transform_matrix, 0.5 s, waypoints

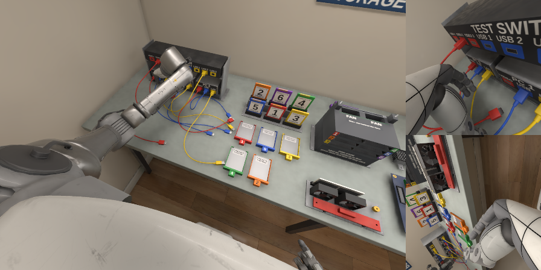R 230 -224 89, 62 71 32, 49 -4 -87, 9, tips 16 33 135, 16 68 135, 7 47 80, -11 44 71. L 693 454 72, 4 -1 -100, -33 -94 0, 73, tips 11 -7 134, 25 -97 136, 7 -94 135, -11 -43 71. Base. Head 22 55. Camera 119 28 637, 53 22 -82, 38 -93 0
right matrix: 0.611 0.487 0.624 0.230 -0.698 -0.040 0.715 -0.224 0.373 -0.873 0.315 0.089; gripper: 0.009; thumb: 0.016 0.033 0.135; index: 0.016 0.068 0.135; middle: 0.007 0.047 0.080; ring: -0.011 0.044 0.071
left matrix: 0.941 -0.334 0.043 0.693 -0.334 -0.942 -0.013 0.454 0.045 -0.002 -0.999 0.072; gripper: 0.073; thumb: 0.011 -0.007 0.134; index: 0.025 -0.097 0.136; middle: 0.007 -0.094 0.135; ring: -0.011 -0.043 0.071
base: 0.000 0.000 0.000
head: 0.385 0.959

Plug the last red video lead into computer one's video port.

right matrix: 0.611 0.487 0.624 0.230 -0.698 -0.040 0.715 -0.224 0.373 -0.872 0.315 0.089; thumb: 0.015 0.032 0.134
left matrix: 0.935 -0.352 0.037 0.695 -0.352 -0.936 -0.019 0.454 0.042 0.004 -0.999 0.065; gripper: 0.057; thumb: 0.013 -0.015 0.134; index: 0.025 -0.089 0.136; middle: 0.007 -0.086 0.135; ring: -0.011 -0.043 0.072
